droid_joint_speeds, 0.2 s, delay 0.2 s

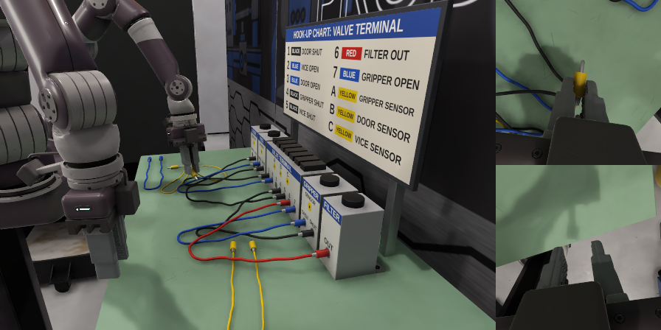R joints 52 13 9 125 1 34 -42, 250 -432 167, 1 0 -100, -18 -98 0, 30. L joints -24 22 14 113 16 24 -61, 395 8 124, 7 -16 -99, -95 -33 -1, 12. Torso joints 733. Base. Camera 345 -841 448, 23 91 -35, 97 -25 -1

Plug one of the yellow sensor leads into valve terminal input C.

[0.00, 0.00, 0.00, 0.00, 0.00, 0.00, 0.00, 0.68, -0.11, 0.45, -0.20, -0.62, -0.47, 0.13, 1.72, 1.00, 0.000, 0.000, 0.000, 0.00]
